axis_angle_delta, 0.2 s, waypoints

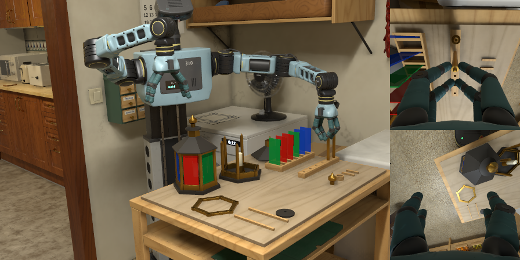R 524 -218 374, 0 0 -100, 0 100 0, 112, tips 19 -66 131, 19 66 131, -19 66 131, -19 -66 131. L 535 432 135, 0 0 -100, 94 34 0, 11, tips 19 13 131, 19 -13 131, -19 -8 131, -19 8 131. Base. Camera 1912 -742 616, -89 39 -24, 42 91 -6

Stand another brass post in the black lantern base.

right position: 0.0 0.0 0.0; rotation: 0.90 0.43 -0.04 0.1
left position: 0.0 0.0 0.0; gripper: 0.0; thumb: 0.0 -1.0 -0.4; index: 0.0 1.7 -0.7; middle: 0.0 1.4 -0.7; ring: 0.0 -1.4 -0.7
base: 0.0 0.0 0.0
